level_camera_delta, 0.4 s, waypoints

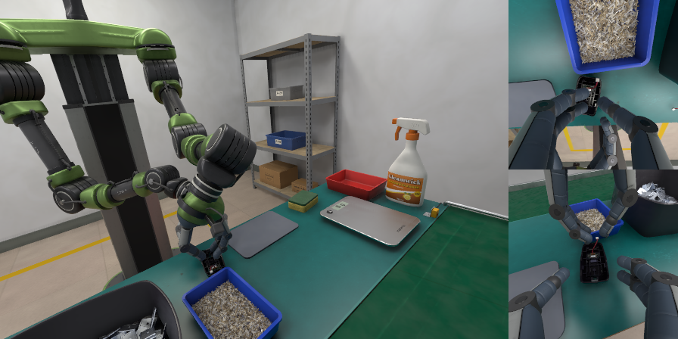R -150 342 472, 33 56 -76, -92 0 -39, 67, tips 0 -43 146, 12 41 147, -12 41 147. L -131 322 406, -7 99 13, -89 0 -46, 12, tips 0 15 145, 12 -14 147, -12 -15 147. Camera 390, -3 33 94, 100 9 0

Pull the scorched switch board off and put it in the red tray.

R506525484500499500486t500506499i500495500m500495500 L500500500499501499499t500500500i500500500m500500500
